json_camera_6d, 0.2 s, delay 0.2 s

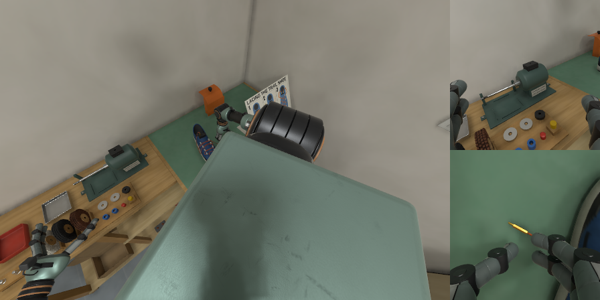R -12 -77 991, 0 54 84, -69 61 -39, 14, tips 0 -16 146, 12 15 146, -12 15 147. L -538 260 514, -20 -71 68, 97 -2 26, 126, tips 0 75 145, 12 -74 147, -12 -74 147. Base. Head -62 57. Camera 1649, 0 -54 -84
{"right": {"position": [-0.012, -0.077, 0.991], "rotation": [0.721, 0.583, -0.376, -0.693, 0.607, -0.388], "gripper": 0.014, "thumb": [0.000, -0.016, 0.146], "index": [0.012, 0.015, 0.146], "middle": [-0.012, 0.015, 0.147]}, "left": {"position": [-0.538, 0.260, 0.514], "rotation": [0.168, -0.709, -0.685, 0.966, -0.019, 0.257], "gripper": 0.126, "thumb": [0.000, 0.075, 0.145], "index": [0.012, -0.074, 0.147], "middle": [-0.012, -0.074, 0.147]}, "base": [0.000, 0.000, 0.000], "head": [-1.089, 0.998]}

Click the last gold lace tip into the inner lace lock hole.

{"right": {"position": [-0.012, -0.056, 1.027], "rotation": [0.727, 0.577, -0.373, -0.687, 0.612, -0.391], "gripper": 0.014, "thumb": [0.000, -0.016, 0.146], "index": [0.012, 0.015, 0.147], "middle": [-0.012, 0.015, 0.147]}, "left": {"position": [-0.538, 0.260, 0.515], "rotation": [0.168, -0.708, -0.686, 0.966, -0.020, 0.257], "gripper": 0.126, "thumb": [0.000, 0.075, 0.145], "index": [0.012, -0.074, 0.147], "middle": [-0.012, -0.074, 0.147]}, "base": [0.000, 0.000, 0.000], "head": [-1.087, 0.999]}
